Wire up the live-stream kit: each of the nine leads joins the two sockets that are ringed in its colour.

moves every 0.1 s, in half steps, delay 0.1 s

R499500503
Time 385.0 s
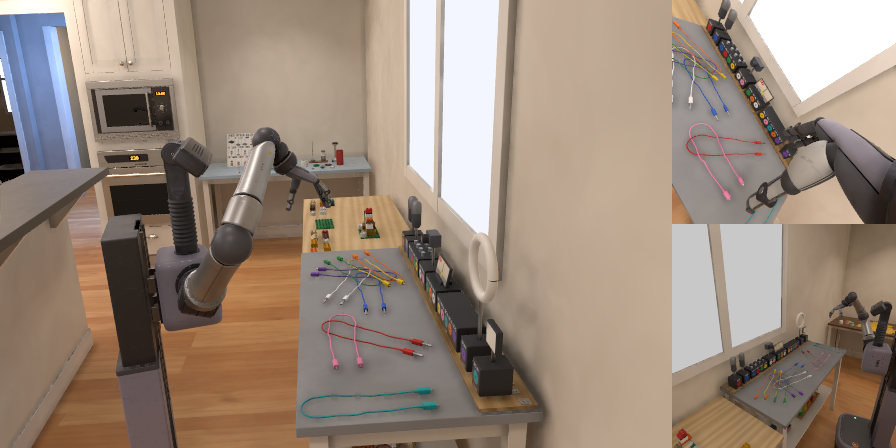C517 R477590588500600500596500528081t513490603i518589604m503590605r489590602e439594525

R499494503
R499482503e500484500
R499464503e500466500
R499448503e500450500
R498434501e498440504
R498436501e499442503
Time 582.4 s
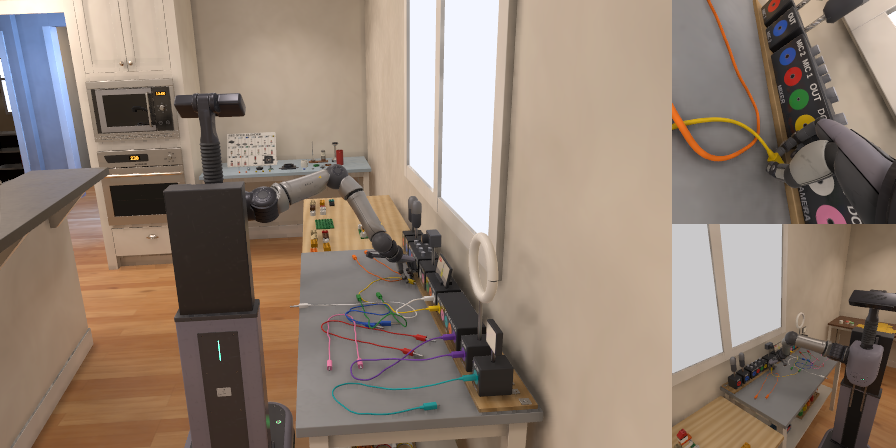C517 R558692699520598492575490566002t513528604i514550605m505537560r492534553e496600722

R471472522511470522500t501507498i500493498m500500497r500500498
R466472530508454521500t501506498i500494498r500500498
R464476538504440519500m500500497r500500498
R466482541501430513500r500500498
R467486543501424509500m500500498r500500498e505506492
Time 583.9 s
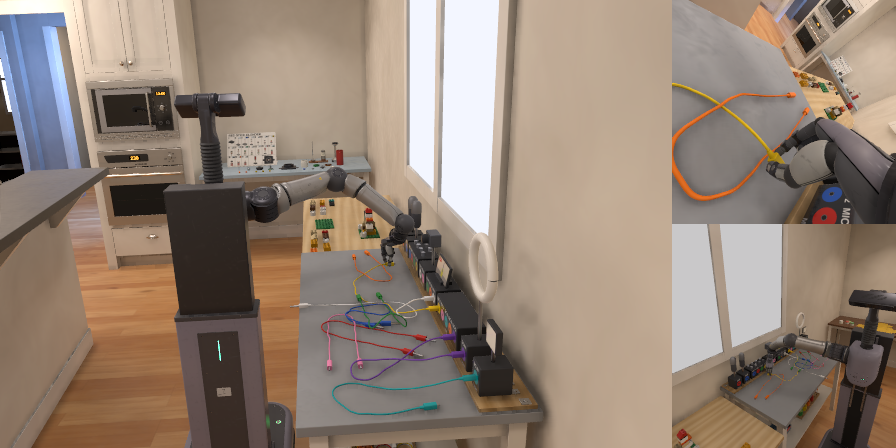C517 R541685723500600501447499585003t512528604i513550605m505538553r492535548e495604724

R470506539500424500500
R473506540500424500500
R472508538500424500500
R472512535500426500500
R477522521500440500500
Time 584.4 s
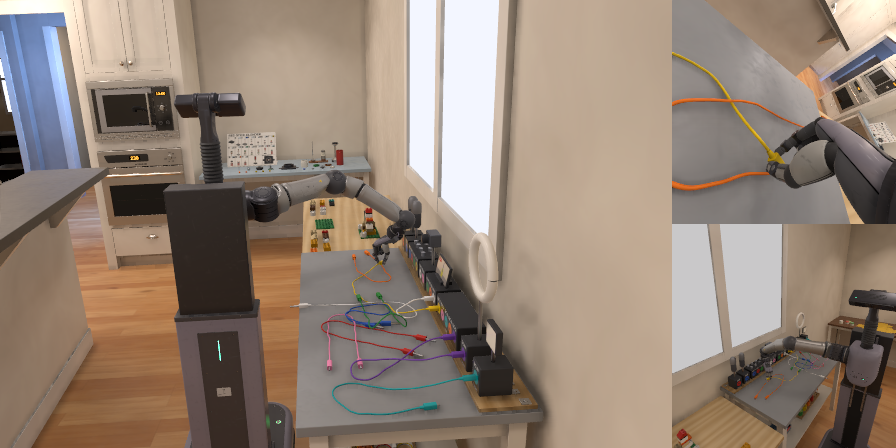C517 R535687731500600500410500544003t512528604i513550605m505538553r492535548e493608729

R484528505500456500500
R491530493500474500500t502507498r500501499
R494524490500486500500
hold
hold
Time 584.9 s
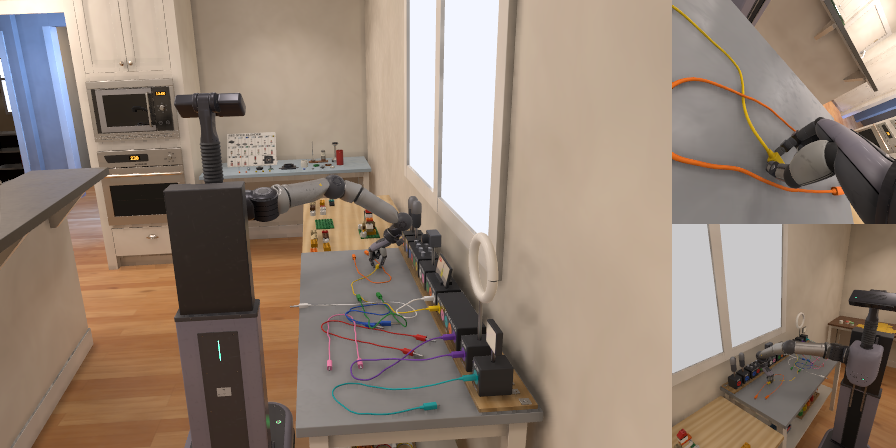C517 R533692732499600500402499519004t513528604i513550605m505538553r492536547e493612730

hold
hold
R497500499t500503499i500497499
R497502499t501500500i500500501
R497500499t500499500i500501500
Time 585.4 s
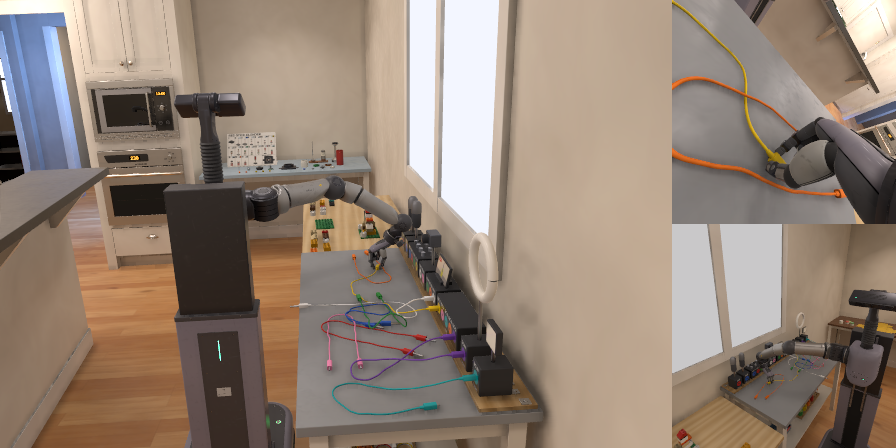C517 R532693732499600500402499519005t513527604i513551605m505538553r492536547e493612730

Rt500497500i500503500
R497496499t500496500i500504499
R497492499t500494500i500507500m500500502r500499502
R497472499m500499504r500499504
R498450501500502500500m500500505r500498505
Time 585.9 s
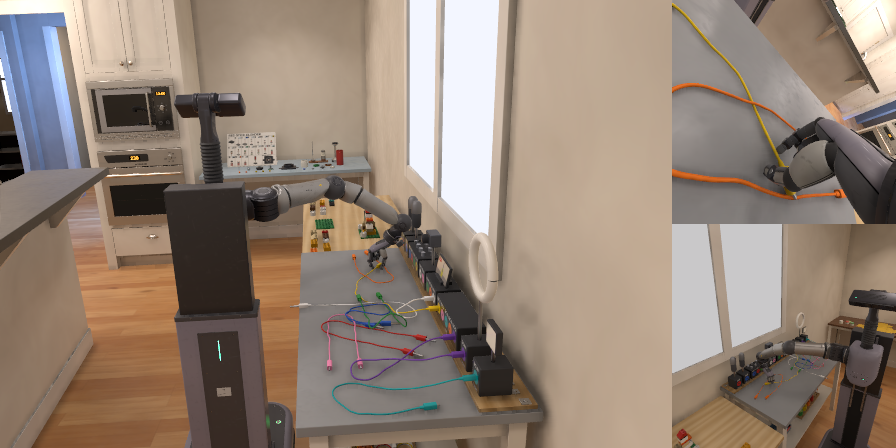C517 R532692731499600500402499519014t513521604i513557605m505537555r492535549e492611730

R496436509500514500500i500502500m500500505r500499505
R495434519498532501500i499501500m500500505r500499504
R493452527496550500500m500499503
R493472535494564501500m500500502
R493490539495570503500m500500501e493472500
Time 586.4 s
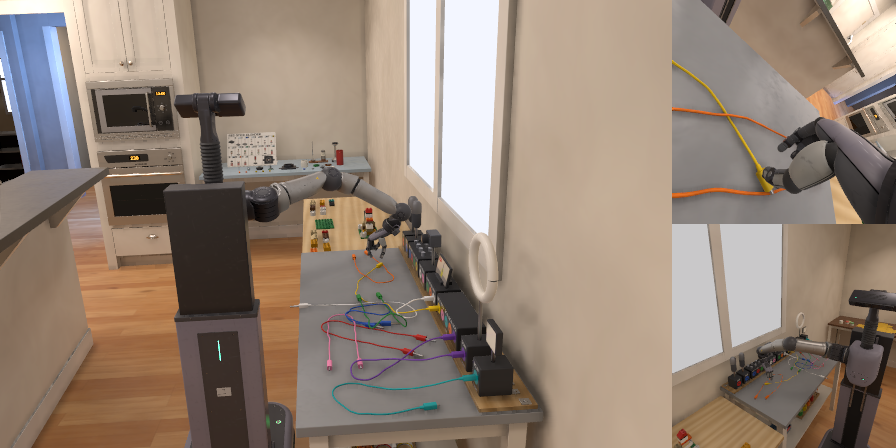C517 R532681735499600499409500542016t513520604i512559605m505536562r492534555e490603733

R494496541495574503500e492474502
R494498541498574504500
R494496541498574504500
R492496542498574504500
R494498541496574505500
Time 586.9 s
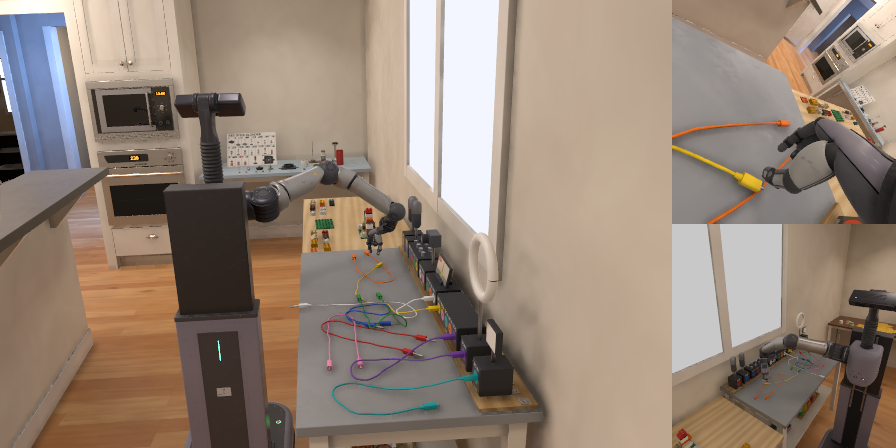C517 R531681744495600497444500583016t513520604i512559605m505537562r492534555e487598735

R493498539497574507500
R493498539499574505500
R493498539499574505500
R493496539500574504500
R493498539500574504500
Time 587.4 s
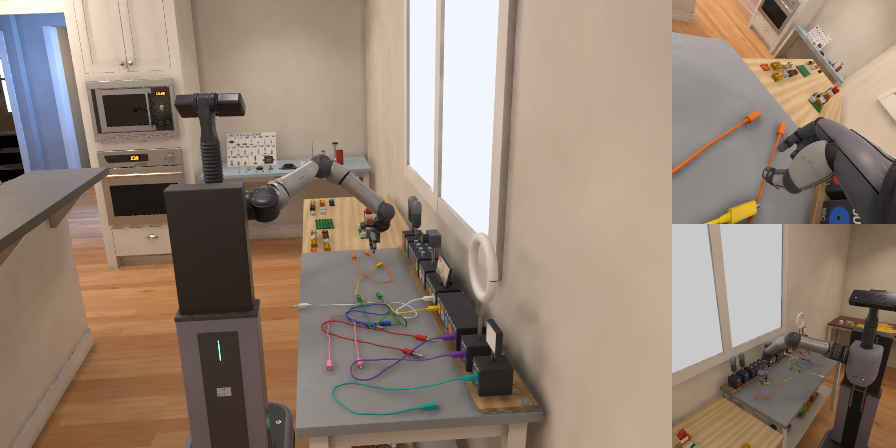C517 R530681753490599500494500600016t513520604i512559605m505537562r492534555e481592739

R493498539500574504500
R493498539501572506500e464472517
R492496537501572506500e461472516
R492496537501572506500e459474518
R492496537502574503500
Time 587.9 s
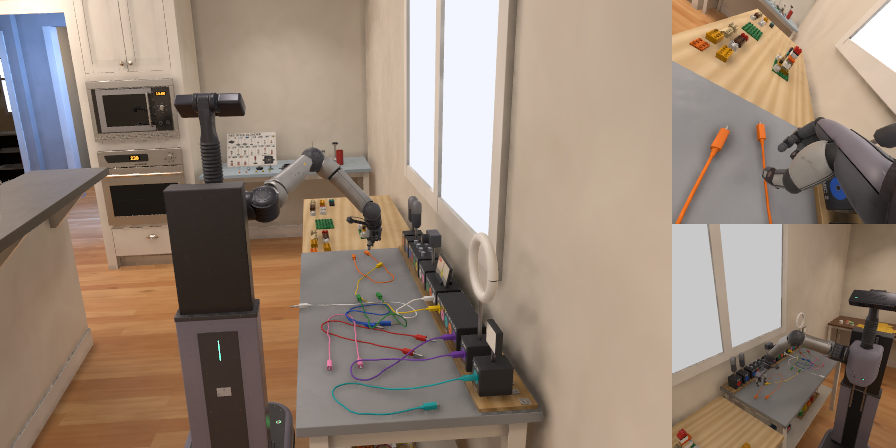C517 R529680760487599506541500591016t513520604i512559605m505537562r492534555e474588742

R490498538502574503500
R492498537504572502500
R493498535505566504500
R492498530504556502500
R493498520504544502500
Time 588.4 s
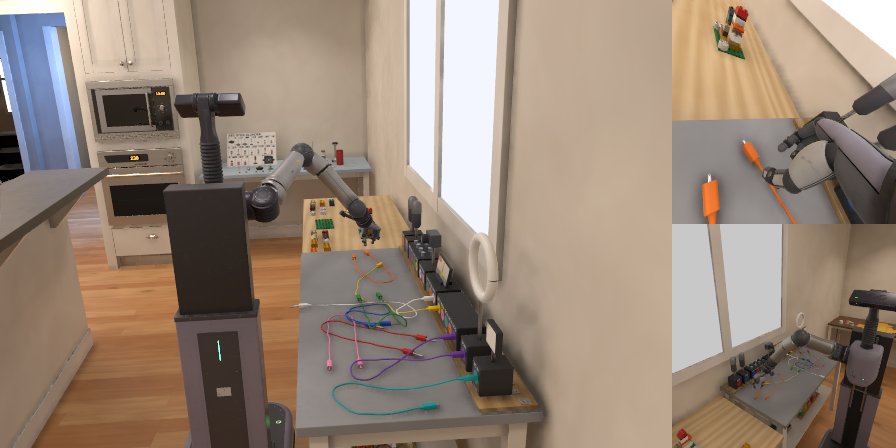C517 R527680769490598515583500556016t513520604i512559605m505537562r492534555e463583747

R495498515501532502500
R496498509500520500500
R497498507500512500500
hold
R498498501
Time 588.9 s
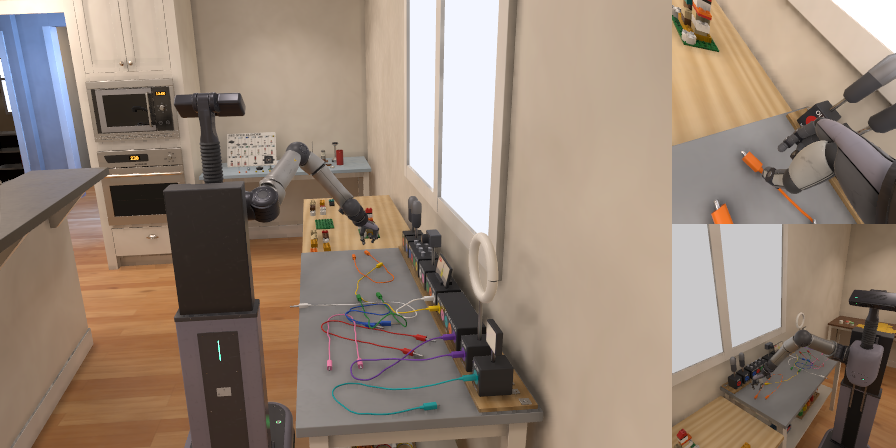C517 R527680771492598517591500542016t513520604i512559605m505537562r492534555e460583748

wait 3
Rt500498501i500502501m500500501
Rt499492502i501509502m499501509r500499505
Rt499482501i502518501m498512529r499502523
Rt500476499i504524498m498531539r498524543
Rt501478497i504519497m499548531r498548540
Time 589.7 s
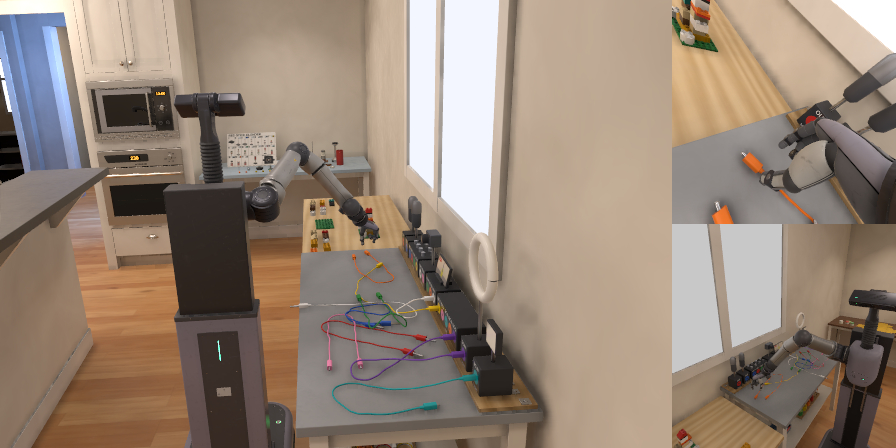C517 R527680772492598517591500542037t512507606i514573607m504541583r491532571e461583748

Ri503512498m500537514r499549522
Rm500522501r500530505
Rm500511500r500515499
Rm500506500r500508498
hold
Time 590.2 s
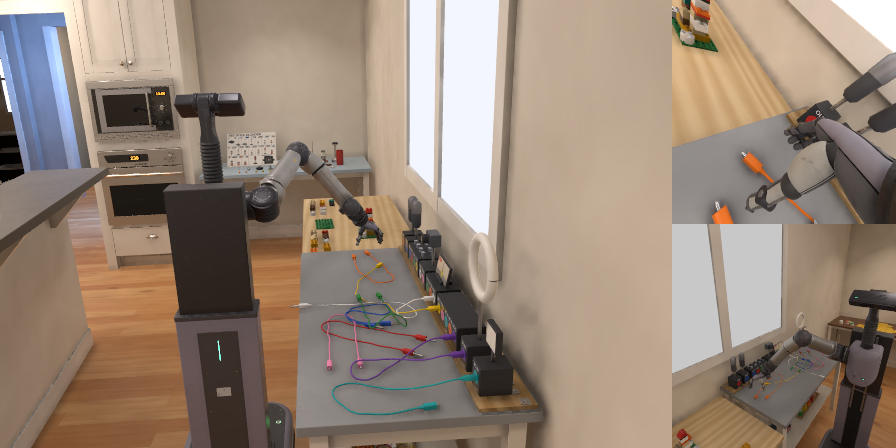C517 R527680772492598517591500542081t513490603i517589604m503588605r490586603e461583748

hold
Rr500501500
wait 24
Rt500502501i500498501m500499500r500499500
R497502502500502500500t500515502i500487502m500491500r500490500
R497504502t500517501i500485501m500488499r500488500
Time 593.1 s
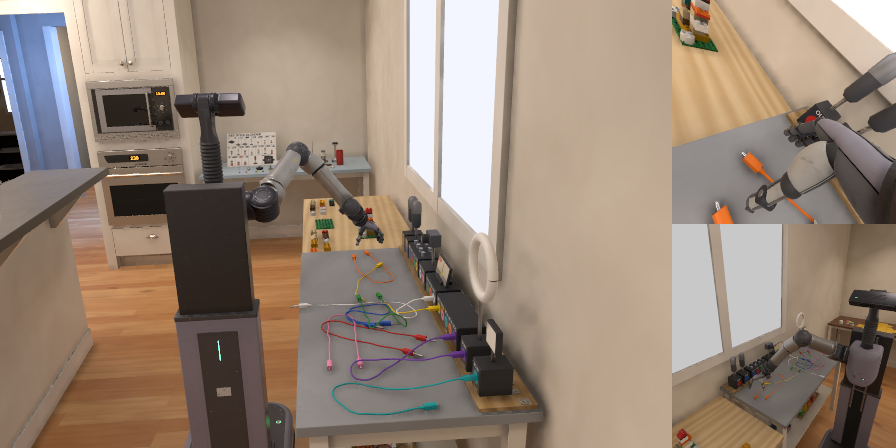C517 R527680772492598517591501542080t513493604i517585605m503587606r490587602e460583748

R496508505i500488500m500489500r500488500
R496508505502502499500t499510500i500491499m500488500r500488500
R496508505t499513500i500489500m500488500r500488500
R498508504t500513500i500488500m500488500r500488500
R498508504500502500500t500511500i500488500m500488500r500488500
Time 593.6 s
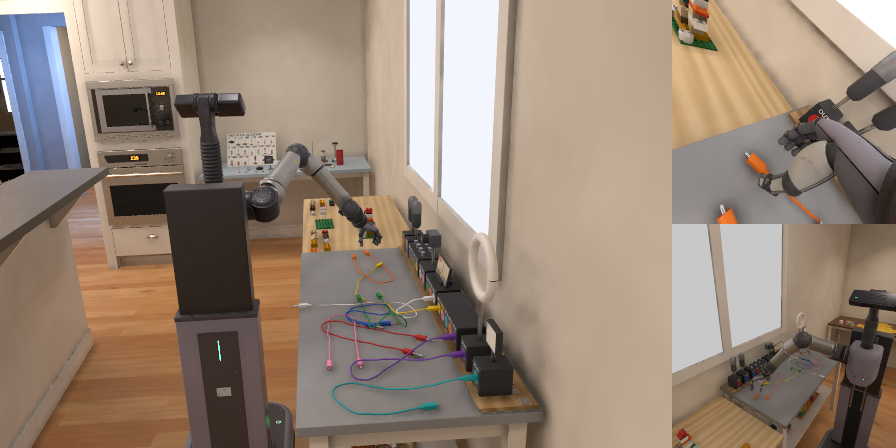C517 R526682773492598518591500541037t512516605i517564605m503567605r490567602e460585750

R496512505500504500500t500503500i500495500m500489500r500490500
R493522509500506500500t500503500i500495500m500495500r500495500
R494534513t500501500i500498500m500500499r500497500
R496540512500504500500t501507498i500495499m500499499
R497540507t500502500i500498500m500499500
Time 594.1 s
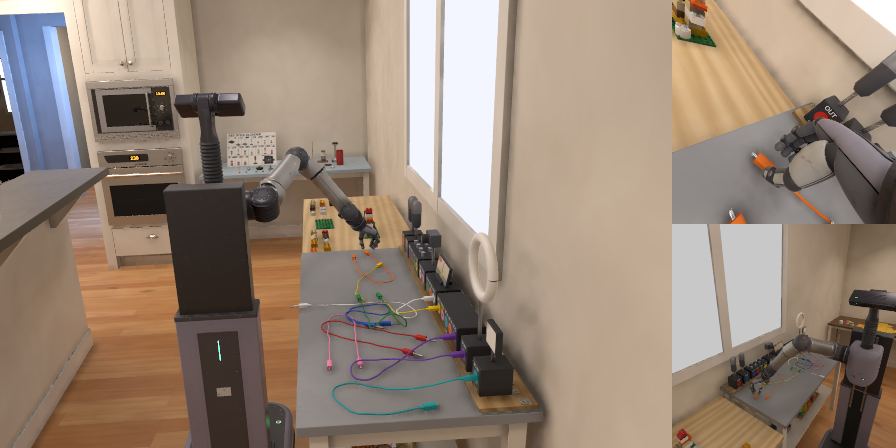C517 R526688775493598518593500538023t513522604i517556605m503558605r490557602e459589752

R497530502t501507498i500496499m500497500
R497520499t500498501i500501501m500499501
R497510499i500502500
hold
hold
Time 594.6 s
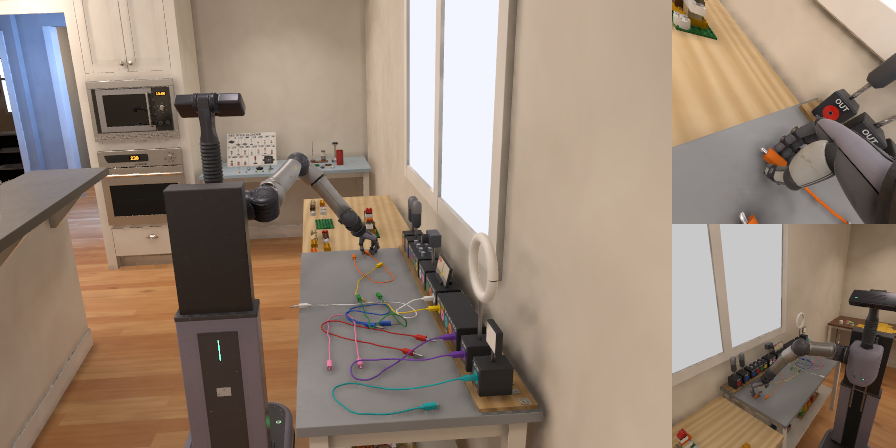C517 R526692775492598518593500537021t513523605i517556605m503556606r490557602e460594754

hold
R499500498t500506500i500496500m500494500r500495500
hold
Rt500506500i500496501m500494500r500495500
Rt500505500i500496500m500494500r500495500
R497498499t500501500i500494500m500499500r500495500
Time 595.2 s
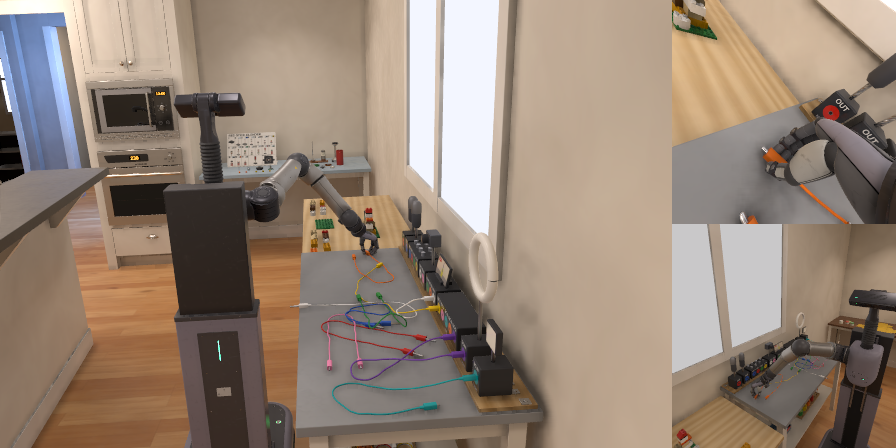C517 R526692775493598518593500537011t513527605i517552606m503551606r490550602e460594754

R500496500t500503499i500498499m500498499r500494500e493504504
R504482500t501512496i500494498m500497498e498492497
R513466499t502521492i500491496m500494497e508476486
R531442493t502525490i500487495m500493497r500496498e527452467
R546422487502504499500t502523490e542434449
